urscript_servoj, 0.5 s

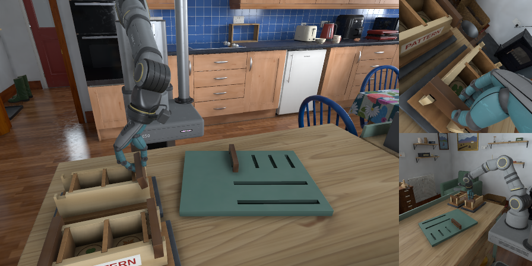R joints 22 26 23 96 -37 64 105, 497 -79 111, 0 25 -97, 2 -97 -25, 11, tips 13 28 104, 18 51 105, 3 52 105. Torso joints 523. Base. Camera 1011 -69 444, -86 24 -45, 27 96 0
servoj([0.3809, 0.4497, 0.3975, 1.6829, -0.6374, 1.1085, 1.8409])
rq_move(219)
set_thumb([0.013, 0.028, 0.104])
set_index([0.018, 0.051, 0.105])
set_middle([0.003, 0.052, 0.105])
set_torso([0.523])
set_base([0.000, 0.000, 0.0000])

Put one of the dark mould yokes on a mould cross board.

servoj([0.2897, 0.4630, 0.3568, 1.7119, -0.7661, 1.1259, 1.9734])
rq_move(255)
set_thumb([0.014, 0.041, 0.100])
set_index([0.017, 0.043, 0.102])
set_middle([0.003, 0.048, 0.104])
